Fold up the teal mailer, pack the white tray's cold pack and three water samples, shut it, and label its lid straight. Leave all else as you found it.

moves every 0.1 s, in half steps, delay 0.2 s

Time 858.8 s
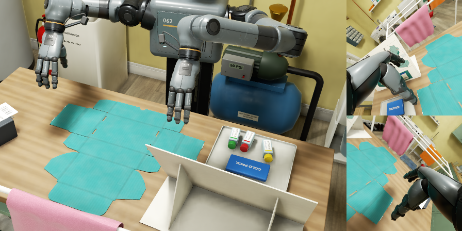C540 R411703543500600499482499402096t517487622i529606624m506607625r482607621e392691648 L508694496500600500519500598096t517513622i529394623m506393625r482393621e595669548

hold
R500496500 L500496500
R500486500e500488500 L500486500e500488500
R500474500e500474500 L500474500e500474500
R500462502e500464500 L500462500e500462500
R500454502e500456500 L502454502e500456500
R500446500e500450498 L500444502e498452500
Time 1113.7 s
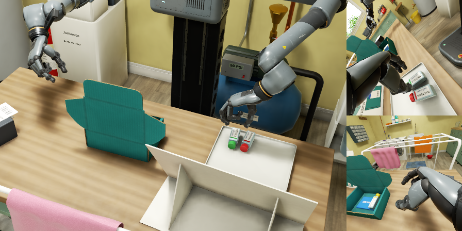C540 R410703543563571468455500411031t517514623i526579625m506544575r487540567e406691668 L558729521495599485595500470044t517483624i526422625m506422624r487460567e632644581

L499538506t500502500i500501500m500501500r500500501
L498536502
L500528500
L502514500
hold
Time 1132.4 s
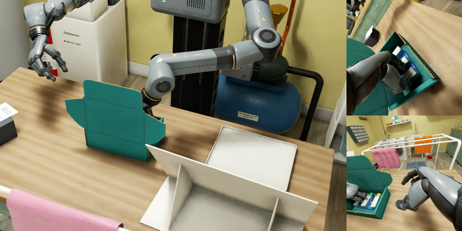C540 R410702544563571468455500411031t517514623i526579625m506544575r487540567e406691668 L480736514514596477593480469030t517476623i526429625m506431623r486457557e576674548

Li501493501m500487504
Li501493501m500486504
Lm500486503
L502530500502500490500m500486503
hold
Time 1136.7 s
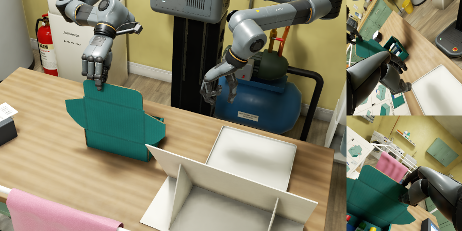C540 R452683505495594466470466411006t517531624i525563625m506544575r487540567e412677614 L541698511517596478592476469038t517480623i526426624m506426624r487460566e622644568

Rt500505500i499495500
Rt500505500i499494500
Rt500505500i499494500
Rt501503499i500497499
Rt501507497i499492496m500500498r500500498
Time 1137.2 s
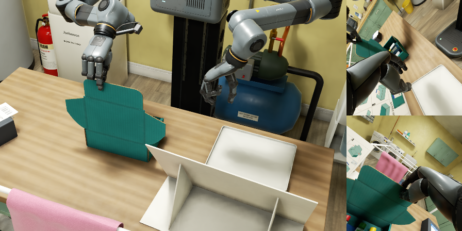C540 R452683505495594466470466411000t517538624i524556625m506544575r487540567e412677614 L541698511517596478592476469038t517480623i526426624m506426624r487460566e622644568

Rt502512495i499488494m500500497r500500497
Rt502514495i499487494
Rm500500497r500500497
Rm500500497r500500497
Rm500500497
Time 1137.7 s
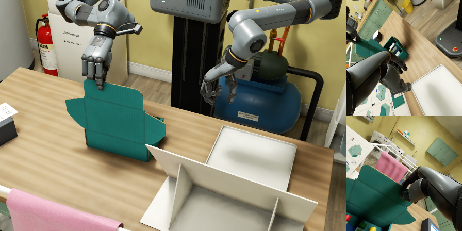C540 R452683505495594466470466411000t517540623i524554625m506544572r487540564e412677614 L541698511517596478592476469038t517480623i526426624m506426624r487460566e622644568

R500496500m500500497r500500497
hold
Rm500500497r500501497
R500496502
Rm500500497r500501498
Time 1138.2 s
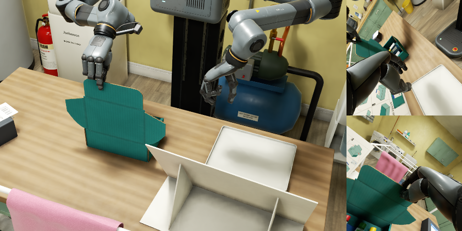C540 R452683505495594466470466411000t517540623i524555625m506544568r487540560e412677614 L541698511517596478592476469038t517480623i526426624m506426624r487460566e622644568

R498498500496498501500
R495504493483500505500
R494512489470500509500t501512496m500501498r500501499
R493518491466500511500
R495522495464500510500
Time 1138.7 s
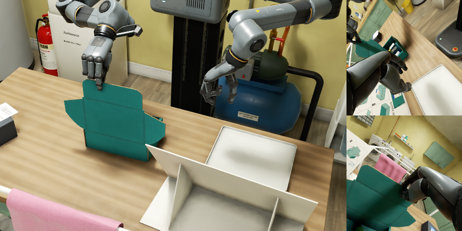C540 R451683503493591458471458414000t517540623i524555625m506544565r487542557e412679615 L541698511517596478592476469038t517480623i526426624m506426624r487460566e622644568

R496528499464500512500e500540536 L500500500
R498536502464500512500e502542537
R496542501466500513500
R496548499466500513500
R495554495466500513500t501507497
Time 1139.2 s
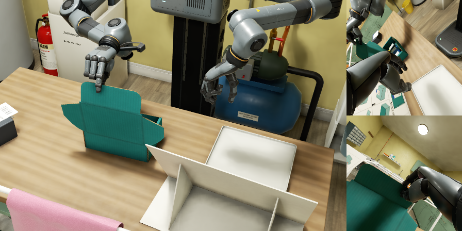C540 R451685503484570430477429434000t517543623i524557625m506545563r486542556e412688623 L542698512517596478592476469038t517480623i526426624m506426624r487460566e622645568

R493560493466500513500
R494564489466500511500e519526509
R494562489466500511500
R496548497474500510500
R500528510485498506500
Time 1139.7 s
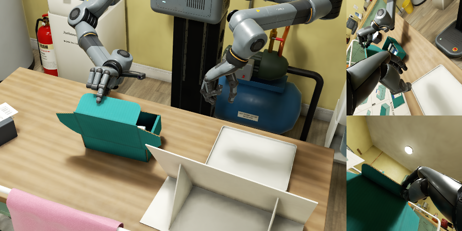C540 R450696501477541412486409461000t517543622i524557625m506545563r486542556e417699629 L541698512517596478592476469038t517480623i526426624m506426624r487460566e622645568

R504500523496498501500
R507478533506500499500
R510470538513500496500
R512472540517500495500
R511474544519502493500
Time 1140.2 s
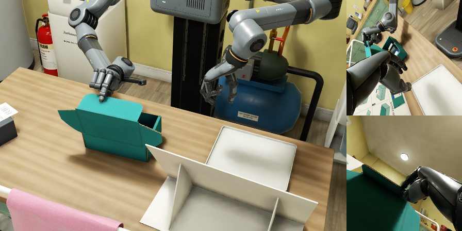C540 R452696506477534409489406468000t517541623i524556625m506545563r486542556e417700632 L541698512517596478592476469038t517480623i526426624m506426624r487460566e622645568

R511478542519502493500
R508488526513500496500
R503496509
hold
hold
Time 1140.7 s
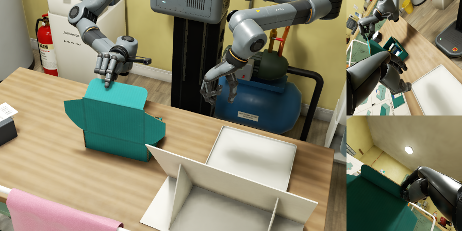C540 R455691516479547414485412455000t517541623i524555625m506545563r486542556e415701639 L541698512517596478592476469038t517480623i526426624m506426624r487460566e622645568

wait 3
R500502500
hold
Rt501510497i499486494
hold
hold
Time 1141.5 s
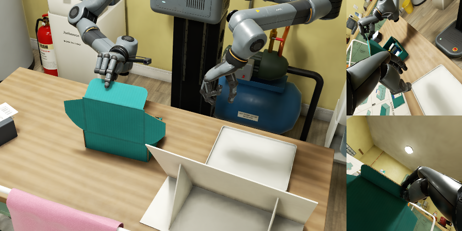C540 R455691515479547414485412456000t516541623i524555625m506545563r486542556e415701639 L541698512517596478592476469038t517480623i526426624m506426624r487460566e622645568

Rt500505498i499493497
Rt500500499i500499500
Rt500499500i500501500
Rt500498500i500501500
Rt500498500i500502499
Rt500497500i500502500
Rt500490501i501509500m500499504r500499504
Ri501510500m500498507r500498506
Rt501492501i501507500m500499508r500498508
Ri500501500m500500507
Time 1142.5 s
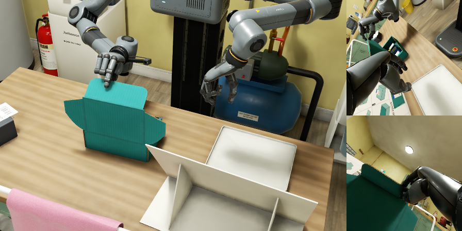C540 R455691515479547414485412455000t516536623i525561625m506545564r487542557e415701639 L541698511517596478592476469038t517480623i526426624m506426624r487460566e622645568

Ri500498500m500500505r500500504
Rm500500503
hold
Rr500500501
hold
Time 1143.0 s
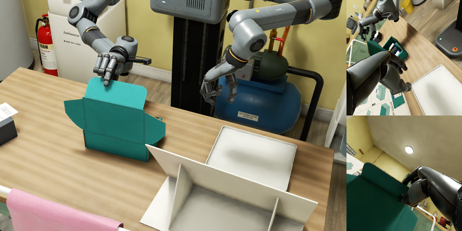C540 R455691515479547414485412456010t517528624i525565625m506544574r487540566e415701639 L541698511517596478592476469038t517480623i526426624m506426624r487460566e622645568

hold
Lt500501501i500498501m500501500
Lt500508502i501491502m500509497
Lt500519502i502480502m500521480
Lt500527499i502477500m500528462
Lt500524497i502478497m500519457
Lm500508472
Lm500502490
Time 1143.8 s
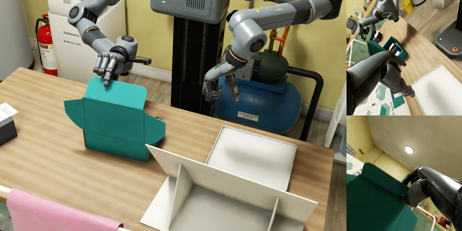C540 R455691515479547414485412456010t517528624i525565625m506544574r487540567e415701639 L541698511517596478592476469058t516503625i528404626m506453596r487460566e622645568

Lm500500496
hold
R499492520502500500500t500497500i500502500 L497500495504494503500t501499501i500502501
R497478554502498498500e478486539 L490502488509482509500t501494502i500507502m500500498r500500499
R483476568507496493500t500495500i501504500e462474559 L482504483512472512500t500496501i499504501m500501500r500500501
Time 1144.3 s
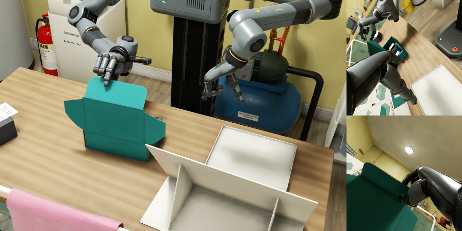C540 R455691516479547414485412455010t517528624i525566625m506544574r487540567e415701639 L541698511517596478592476469071t516512622i529395624m506456575r487460566e622645568

R461486555516490486500t500495500i501505500 L480504483514470514500t500498501i500503501
R446496536521486481500i501504500 L482504483514470514500t500495501i500506501m500500499r500500499
R442498523524486479500i500502500 L483504481512470514500t500497500i500502500m500499500r500500499
R445500518524486479500e456428548 L483504481512470514500i500503499r500499500
R445498516524486479500 L485504481514470514500i500501499m500500501r500500501
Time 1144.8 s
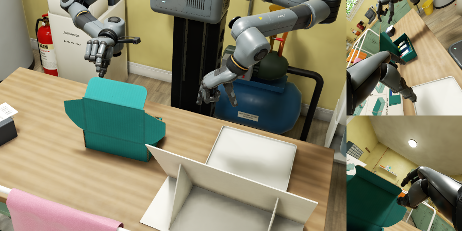C540 R446688530492560420480420443019t517522624i526572625m506544574r487540567e406693654 L537699507509599494599490492061t517507624i528403626m506456574r487460566e621647566

R443496517524486479500 L485506481514470514500t500499500i500503499
R441496517523486481500 L482506483512470514500i500503500
R441498515523486481500 L484506483512470512500t500498499i500505500e500500498
R443498515524486479500 L484506483514470514500t500496500
R449506502522490477500 L484506483514470514500t500495500i500505500
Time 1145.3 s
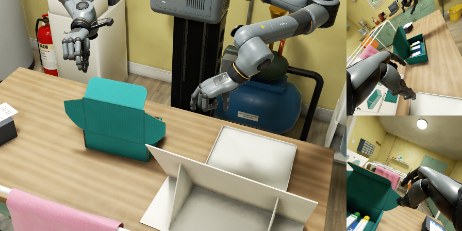C540 R432688534514575436476440424020t517521624i526572625m506544574r487540567e396671666 L531701503496600507598502520056t517504624i528407625m506456575r487460567e620650565

R463522480520496475500 L484508483512470514500t500495500
R471532463519500473500 L484508483512470514500t499495500i499505500
R474536457519502473500 L484508483514470514500t500496500
R476536460521502473500 L484508485514470514500t500496500i500505500
R476536462521502473500 L484508485512470514500t500496500i500504500
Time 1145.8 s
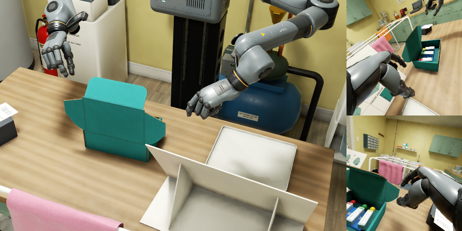C540 R421693531537580452469462413020t517521624i526572625m506544574r487540567e393654664 L526702499480596517587510548046t517497624i527414625m506456575r487460567e620652565

R477534464518502477500 L484506487512472512500t500496500i500505500
R481530467515502480500e505458442 L486504488510476512500t500497500e500502500
R482526471515502480500 L487504490508478511500t500496500i500504500e502496500
R476524474515504484500 L491504491509480509500t500492500i500504500
R481520477512504486500e509486455 L491504493509482507500t500498500i500504500r500500499
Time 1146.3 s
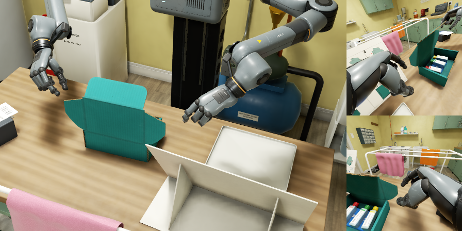C540 R416703521554576464462485409020t517521624i526572625m506544574r487540567e393645648 L522704495464591521571513569037t517492624i527420625m506456575r487460567e619653564

R487520478513502484500e506516464 L491504493507482507500t500502500i500501500r500500499
R491514480510500485500 L489504492507480509500t500498500i500503500r500500501
R493512491 L485508490511476510500r500500501
L484508487512472512500t500492500i500505500
L484506487512470514500t500495500
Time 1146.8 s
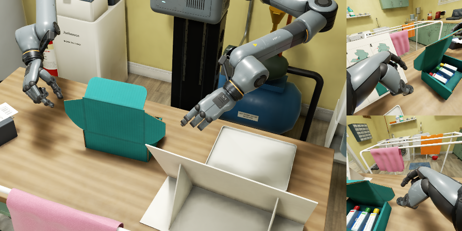C540 R412708515564571471459500409020t517521624i526572625m506544574r487540567e395644637 L518705492452586520556512582031t517488624i526425625m506456575r487460567e619653564

L484508487514470514500t500495500
L484508487514470514500t500496500
R500500500 L482508489514470514500t500497499i500504499r500500499
L482508489512470514500t499500500i500501500
L483508489510472512500t499500500i500499500
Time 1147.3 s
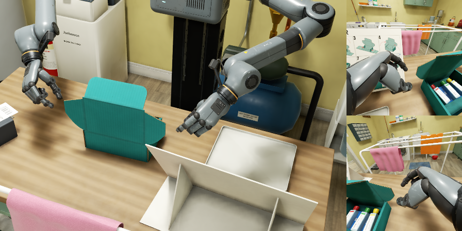C540 R412708515564571471459500409020t517521624i526572625m506544574r487540567e395645636 L513707489437576516530505595021t517480624i526429625m506456575r487460567e618658564

L491504493507484509500t500499500
Li500499500
Lt500499500
hold
R506500499 L495498503
R521498497500502500500 L481496507
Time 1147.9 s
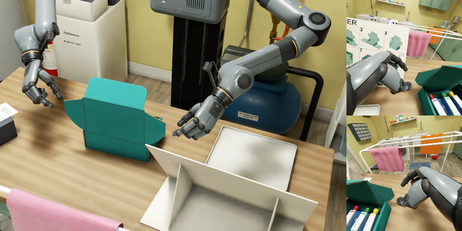C540 R412708515564571471459500409020t517521624i526572625m506544574r487540567e395645636 L510708486430570510515500599020t517479623i526429625m506456575r487460566e617666564

R533494493 L466496509
R538496490 L460496510
R538500488 L462498510
R539500486500502500500 L462500510
R534498489 L466500511
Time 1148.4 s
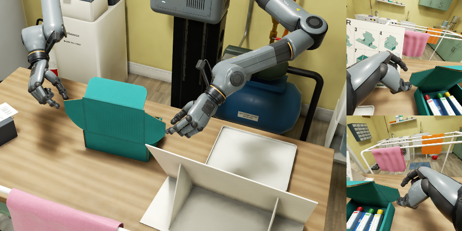C540 R418707514564571471458500409020t517521624i526572625m506544574r487540567e396641634 L504707488430570510515500599020t517479624i526429625m506456575r487460566e614669563

R523498496 L481498507
hold
hold
hold
R500500500500500500500
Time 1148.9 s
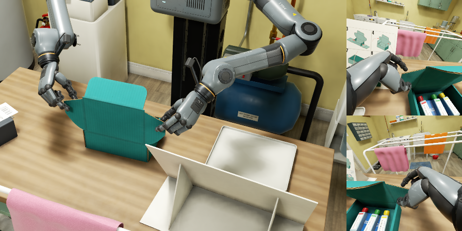C540 R425707512564571471458500409020t517521624i526572625m506544574r487540567e398637630 L498707490430570510515500599020t517479624i526429625m506456575r487460566e610673561

Rt500503500i500499500 Lt500499500
Rt500507500i500495500 Lt500495500i500504500
hold
Rt500506500i500495500 Lt500496500i500504500
Rt500505500i500495500 L500500500t500496500i500504500
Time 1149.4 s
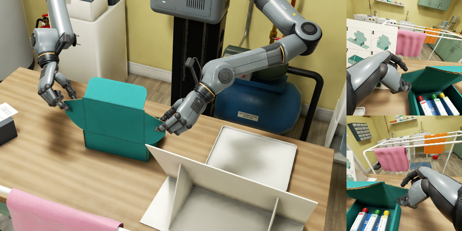C540 R425707512564571470458500409017t517524624i526570625m506544574r487540567e398637630 L498707490430570510515500599018t517477624i526430625m506456575r487460566e610673561

Rt500505500i500495500 Lt500496500i500504500
Rt500505500i500495500 Li500504500
Rt500505500i500495500 Lt500496500i500504500
Rt500506500i500495500 Lt500496500i500504500
Rt500506500i500495500 Lt500496500i500504500
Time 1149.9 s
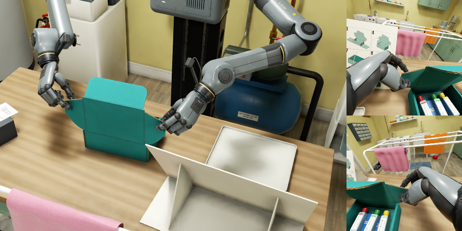C540 R425707512564571470458500409004t517532624i525562625m506544574r487540567e398637630 L498707490430570510515500599008t517471624i525436625m506456575r487460566e610673561

Rt500506500i500495500 Lt500496500i500504500
Rt500505500i500494500 Lt500496500i500505500
Rt500503498i500496498 Lt500496500i500505500
Rt501508496i500492496m500500498r500500498 Lt500496500i500505500
Rt501513494i499488494m500500497r500500497 Lt500496500i500505500
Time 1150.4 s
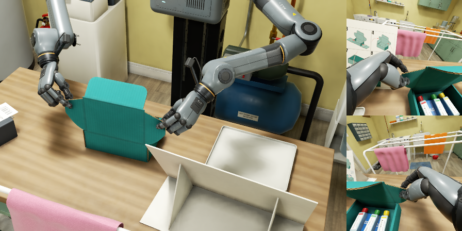C540 R425707512564571470458500409000t517540624i524556626m506544574r487540567e398637630 L498707490430570510515500599000t517465624i524442625m506456575r487460566e610673561

Ri499489495m500500497 Lt500496500i500505500
Rt502511496m500500497r500500497 Lt500497499i500504499
Rm500500497r500500497 Lt501493497i500508496m500500498r500500498
Rm500500497 Lt501488495i499512494m500500497r500500497
Rm500500497r500500497 Lt501487495i499512494m500500497
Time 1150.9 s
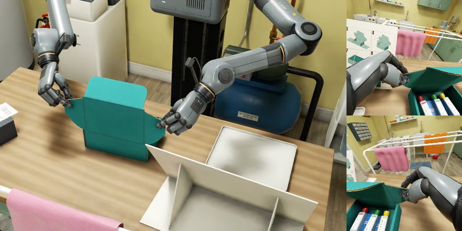C540 R425707512564571471458500409000t516541623i524555624m506544571r487540564e398637630 L498707490430570510515500599000t517462624i524446626m506456575r487460566e610673561

Li499512495m500500497r500500497
Rm500500497r500500497 Lm500500497r500500497
Lm500500497
Lm500500497r500500497
R505502505500502498500m500501498r500501499 L501500504500496498500
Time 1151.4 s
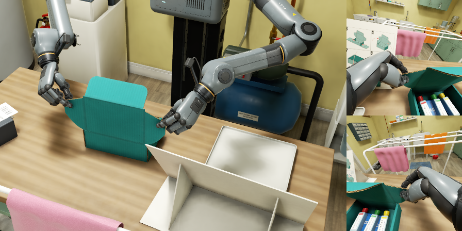C540 R425707512564571470458500409000t517541623i524555624m506544567r487540559e398637630 L497707490430570510515500599000t516460623i524447625m506456570r487460562e610673561

R506502511500510500500 L502502512500490498500m500500497r500499497
R505502517500516500500 L503502517500486500500
R503502519500518500500r500501499 L503502519500482500500t502489496m500500497e506524515
R505502519498522500500 L503504521500478500500r500499499e502526514
R509504520498526500500 L502504523500474500500e499532516
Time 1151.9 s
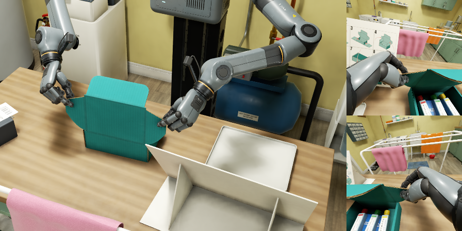C540 R426707514562571467452501412000t517542623i524554624m506545564r487541558e395646636 L498707492430571506508500600000t516460623i524447625m506456566r487459558e611675563

R509504520500528500500 L500504524500474500500t503489496m500499499r500499499e494536515
R511504518500528500500 L498504524500474500500e486534510
R513504518498526500500 L499504522500474500500e484534510
R516504517498526500500 L497506522500472500500e481532507
R520504515500526498500 L492506525500472500500
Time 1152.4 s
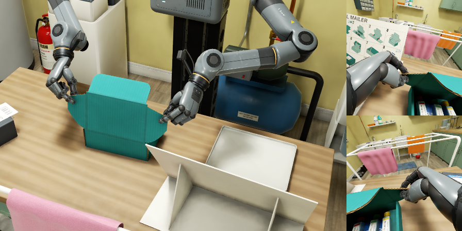C540 R427708518552572453432500426000t516542622i524554624m506545564r487542557e394659644 L499708497430571489485500599000t516460623i524448625m506455564r486458557e610683566

R526504516500524498500 L490506527500474500500
R532506515500524500500 L485506528500476500500
R536506514500524500500t505507498i499488495r500501500 L479504531500476500500
R541506511500522498500 L473506532500476500500t504492498i499514494
R539504508500516498500 L471504528500482500500
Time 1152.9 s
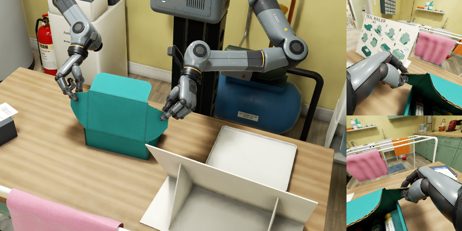C540 R430709523538571441416500446000t515545621i524556624m506545564r487542557e395665646 L499709502435571471459500591000t515458622i524447625m506455564r486458557e604692568

R530504503 L479504517
R518504499502500500500 L487504506
hold
hold
hold
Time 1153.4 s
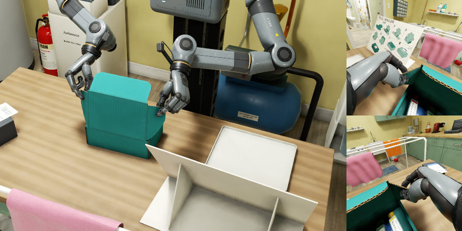C540 R435709525529571436409500458000t517544622i524557625m506545564r486543557e397670642 L495709507440570462447501585000t516459623i524445625m506455564r486458557e596697567

hold
R512506498t501504499i499492498 L491504505t502495499i499509497
R516504501500494498500t500501500i500499500 L493504507t500499500i500501500
R515502506500484498500t500499500i500501500 L498502512500514500500t500501500i500499500e520490501
R514502512502476500500t500501499i500499499 L503502517500524500500t500500499i500501500e540480504
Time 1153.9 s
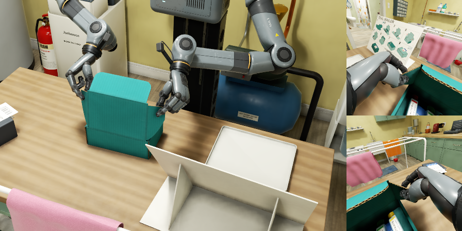C540 R436709525529571436409500458000t517543623i524558625m506545564r486543557e397670642 L495709507440570462447500585000t517460623i524444626m506455564r486458557e596697567

R514500514502472500500t500500499i500498499 L503500519502528500500i500502499
R514498512500470500500 L499498516502530500500
R513498506500470500500t500494500i500501499 L494498511500530500500t500505500i500499498
R514500504500470498500t500492501i500500499m500499503r500499502 L493500509500530500500i500501498m500501503r500501502
R512500502500470498500t500484501i500505499m500499505r500499505e494474509 L493502507500530500500t499510500i500497497m500501505r500501505
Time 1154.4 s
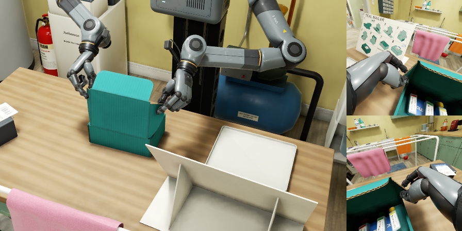C540 R439709528542571444420500440000t517542622i525562626m506545564r486543557e395666648 L496709511433571476466500594000t517461623i525439627m506455564r486458557e604693569

R512500502500470500500t500491501i500502499m500500506r500498506e495474505 L493500507500528500500i500501498m500500506r500502506
R512500500500468500500t500488500i501507499m500500506r500498506e496474499 L493500507500528502500t499512500i500497497m500500506r500501506
R510502500500468498500t500496500m500500506r500499505e496472497 L491498505500530502500t500510500m500500506r500501505
R512502498500470498500t500491500i501508499 L489500502502532500500t500514500i500495498
R511500496500472500500i501506499r500500502 L492498501500528500500i500496499r500500502
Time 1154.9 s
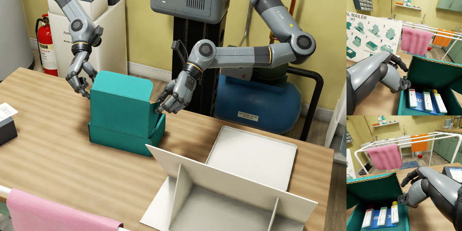C540 R441709529556571457439500421016t517525623i526572624m506544571r487541564e393660650 L494709514430571493491501600017t517476623i526430624m506456571r487460563e611687570

R511500498500482500500t500496500m500500501 L496498501500518500500t500502500i500495500m500500501
R508500499500492500500i500501500 Lt500496500i500498501m500500501r500500501
R506500501i500498501
Ri500496501 Li500500502
Ri500495501 Lt500498500
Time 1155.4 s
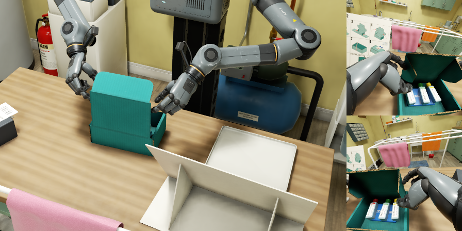C540 R442709529562571466452500412026t517519623i527581624m506544574r487540566e393655649 L493709514430571505508500600026t517483623i526425623m506456575r487460566e614681568

Ri500494501
Ri500494500 Li500500501
Ri500494500 Li500500501
Ri500494500
Ri500494500
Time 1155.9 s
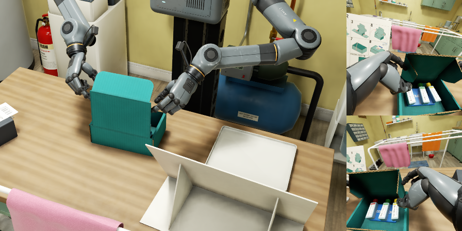C540 R442709529562571466452500412025t517519623i526578625m506544574r487540566e393655649 L493709515429571505508500600023t517480623i526427625m506456575r487460567e614681568

hold
R494500501500494500500t500498500i500498499 L509500493500502500500t500502500i500497500
R469498505500486500500 L529498482500508500500i500496500
R457494505500482500500i500501500 L540496478500512500500e532450505
R465492501500486500500 L533496483500510500500
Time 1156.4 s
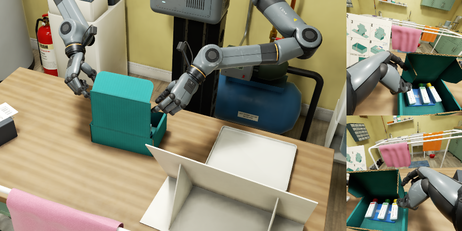C540 R440709529563571468454500411024t517519623i526574625m506544574r487540566e393654649 L494709514430571506509500600024t517481623i526427625m506456575r487460567e614681568

R478494497502490500500i500503500 L522498489500508500500i500500499
R483498495502490500500i500501500 L517500493500506500500
R483498491500492500500i500499500 L515498492500504500500i500501500
R487498490498492500500i500499500 L517498493500504500500
R482496489500490500500e529424446 L516498490500506500500
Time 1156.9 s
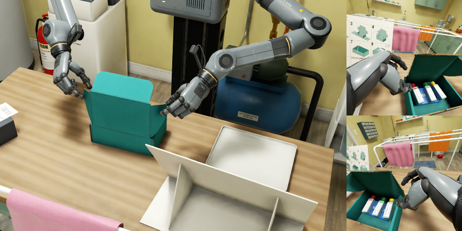C540 R433708529566571476465500406026t517518623i526576625m506544574r487540566e394639645 L501708510430571512517500598026t517482623i526424624m506456575r487460567e620671569

R474490474500484502500e543422420 L516496476500514498500
R472488457500476502500e547450408 L515492460500522500500
R492488446497470504500e535492419 L506490448500524500500
R519494446493470503500e522522439 L497490445500524500500
R530496464492476501500e510528461 L477486454496526501500e460486461
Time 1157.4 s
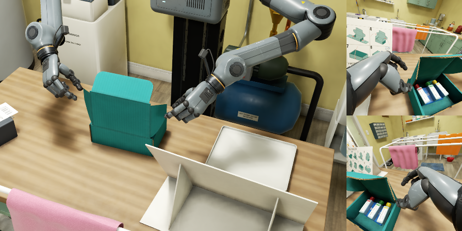C540 R428705522569571485480499402025t517517623i526575625m506544574r487540566e402623628 L505707504432571521530500595026t517482623i526425625m506456575r487460567e621662567

R530498489496486499500e503520484 L454486470491528503500e453522464
R528498502498492500500e498510498 L453492492493524503500
R528498504500494500500e498506498 L466494509496516501500
R526500502500494500500e498508498 L479500517498508500500
R528500500e498506500 L481500517500506500500
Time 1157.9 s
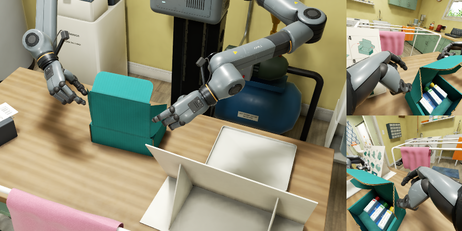C540 R435704516570571494497495400025t517518623i526575625m506544574r487540566e406627619 L497704496437570533551505586026t517482623i526425625m506456575r487460567e610659557

R527500498500498498500e498508500 L481502515500506500500
R525500496t501500501e498508500 L480500513500504500500
R519500497500500500500e498506500 L478500513500502500500
L478500513
Rt501501500 L482500509
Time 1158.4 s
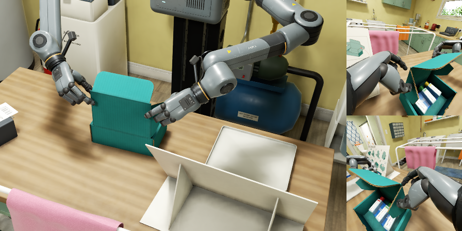C540 R442704516571571497500495400026t516517624i526575625m506544574r487540566e405629618 L491704500439571536555505583026t516483623i526425625m506456575r487460567e607660556

R502500500
Rt502502500 Lt501499501
Lt502499501
hold
R503502507498500500500 L503502507498500502500
